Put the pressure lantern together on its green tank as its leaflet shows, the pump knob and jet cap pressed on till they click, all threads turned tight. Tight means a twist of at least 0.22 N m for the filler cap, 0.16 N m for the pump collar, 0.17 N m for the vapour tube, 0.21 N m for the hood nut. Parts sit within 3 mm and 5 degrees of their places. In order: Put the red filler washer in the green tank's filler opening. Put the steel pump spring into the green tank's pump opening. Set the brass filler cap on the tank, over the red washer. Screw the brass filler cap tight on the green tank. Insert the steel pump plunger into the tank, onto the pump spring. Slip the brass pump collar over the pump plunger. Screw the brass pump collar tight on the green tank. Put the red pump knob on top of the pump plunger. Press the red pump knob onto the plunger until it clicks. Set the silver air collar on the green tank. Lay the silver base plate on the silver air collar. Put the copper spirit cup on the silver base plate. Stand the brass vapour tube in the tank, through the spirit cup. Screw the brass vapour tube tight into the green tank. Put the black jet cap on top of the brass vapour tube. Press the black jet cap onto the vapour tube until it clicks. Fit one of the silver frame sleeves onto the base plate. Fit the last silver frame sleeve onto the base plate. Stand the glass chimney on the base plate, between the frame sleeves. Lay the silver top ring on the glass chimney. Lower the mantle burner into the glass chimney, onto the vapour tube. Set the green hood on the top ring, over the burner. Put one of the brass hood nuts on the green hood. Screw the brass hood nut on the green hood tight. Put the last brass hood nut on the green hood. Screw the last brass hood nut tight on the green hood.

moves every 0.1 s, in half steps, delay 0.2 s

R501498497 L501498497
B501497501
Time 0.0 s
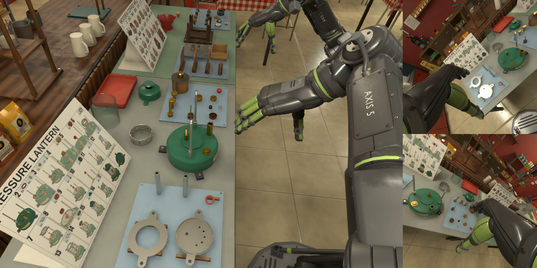C545 R548607462500600500405501531096t515488623i521606624m504606625r487607622l472604602e624609470 L538594351500600501595500470096t515512623i521394624m504394625r487393622l472396602e548564269

B503491504
B507481508
B511472512
B514464515
R500502509 L500500509 B516457518
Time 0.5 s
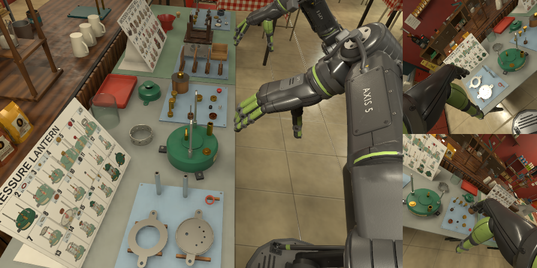C545 R545606465500600500404500529096t515488623i521606624m504606625r487607622l472604602e622609474 L538593354500600501596500472096t515512623i521394624m504394625r487393622l472396602e549564273

B518451520
B520446522
B521444523
B522443524
B522443524
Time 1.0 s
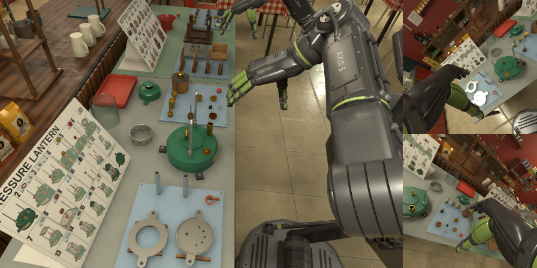C545 R534606488501600500402501522096t515488623i521606624m504606625r487607622l472604602e610609500 L535594376500600501598500479096t515512623i521394624m504394625r487393622l472396602e552564294

B521445524
B519448522
B517453519
B515459517
B513467514
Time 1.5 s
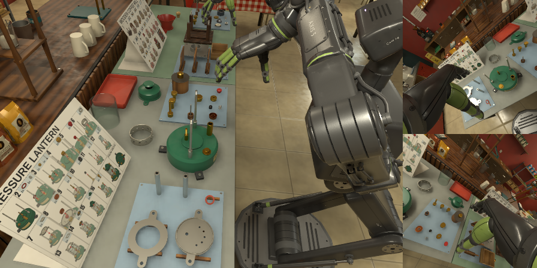C545 R518607512501600499401501513096t515488623i521606624m504606625r487607622l472604602e593609530 L528594401500600500599500488096t515512623i521394624m504394625r487393622l472396602e553564320

B509475511
B506484507
hold
hold
hold
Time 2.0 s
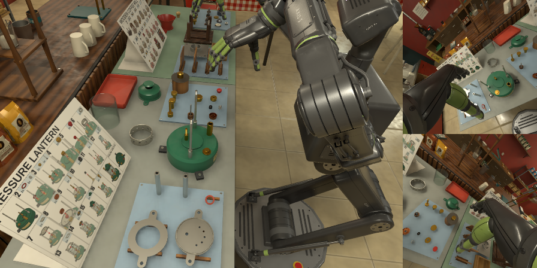C545 R509607523501600499400501509096t515488623i521606624m504606625r487607622l472604602e582609546 L525594412500600500600500492096t515512623i521394624m504394625r487393622l472396602e553565333

hold
hold
hold
hold
hold
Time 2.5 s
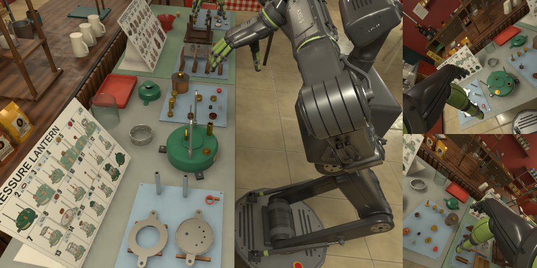C545 R510607522501600500400501509096t515488623i521606624m504606625r487607622l472604602e582609546 L525594411500600500600500492096t515512623i521394624m504394625r487393622l472396602e553564334

hold
R503496497 L503498497 E506500
R502498499 E522501
E540501
E544501
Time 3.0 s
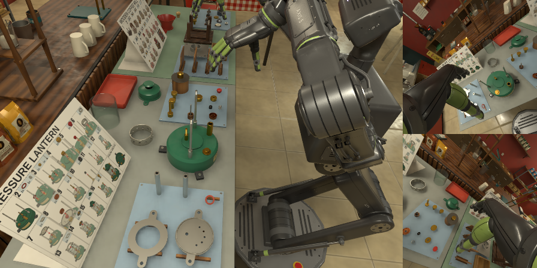C545 R510607522501600500400501509096t515488623i521606624m504606625r487607622l472604602e582609546 L525594411500600500600500492096t515512623i521394624m504394625r487393622l472396602e553564334

hold
hold
hold
hold
hold
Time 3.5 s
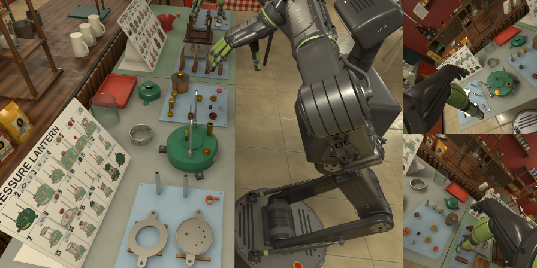C545 R510607522501600500400501509096t515488623i521606624m504606625r487607622l472604602e582609546 L525594411500600500600500492096t515512623i521394624m504394625r487393622l472396602e553564334

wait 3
Li499500500m500510500r500504501
Li497500500m500534493r500524499l501512505
Li495500500m501554471r501557481l504543504
Li495500500m502547457r502558455l507562480
Lm502525463r503536451l505548456
Lr501510469l502520458
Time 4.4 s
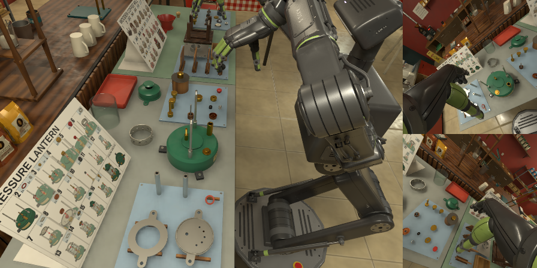C545 R510607522501600500400501509096t515488623i521606624m504606625r487607622l472604602e582609546 L525594411500600500600500492084t515512623i518395624m504432615r487425619l473414609e553564334

Lm500502493l500501477
Lm500500495r500500495l501500494
Lr500499496l500499497
R502498496 Ll501500498
R501500490498498500500
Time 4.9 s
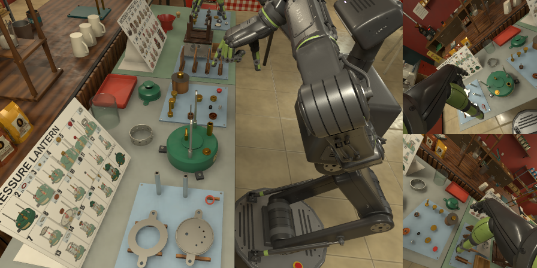C545 R510607522501600500400501509096t515488623i521606624m504606625r487607622l472604602e582609546 L525594411500600500600500492072t515512623i515395624m506457577r490461569l478462561e553564334

R499502484494494501500 Ll501500500
R498504478492492501500
R498508472490490499500
R499510464486486499500e504502502
R498510456482484500500e508502503
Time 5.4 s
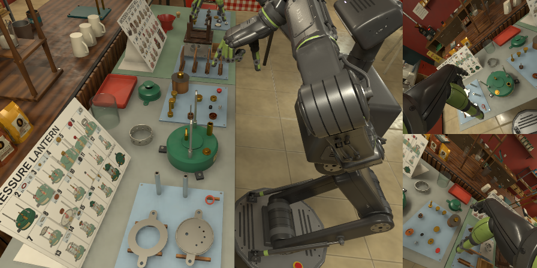C545 R509608519501600496400501505096t515488623i521606624m504606625r487607622l472604602e582610546 L525594411500600500600500492072t515512623i515395624m506456575r490460566l479461560e553564334

R502510450478484500500
R503512446474482498500
R505512439472482496500e506510503
R506506433468482497500e506510503
R510502431461482495500e502510502
